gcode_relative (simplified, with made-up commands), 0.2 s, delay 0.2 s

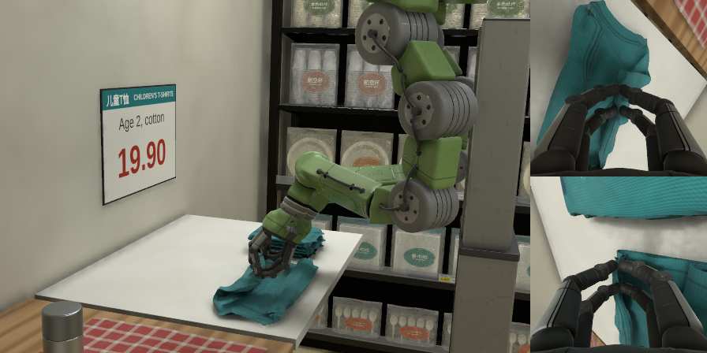R 412 -113 40, 62 0 -79, -79 -1 -62, 0, tips 18 -8 145, 18 7 144, -18 6 144, -18 -3 142. L 355 118 72, 40 18 -90, 82 37 44, 0, tips 17 7 144, 18 -5 143, -18 -7 143, -18 8 144. Base. Camera -55 1370 544, 30 -93 -19, -95 -31 3

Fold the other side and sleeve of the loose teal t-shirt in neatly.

T1 G91 G1 X-0.5 Y-0.3 Z-0.3 A0.0 B-0.4 C0.0 S0.0
T2 G91 G1 X-2.3 Y0.0 Z-2.2 A0.3 B-0.3 C1.1 S0.6
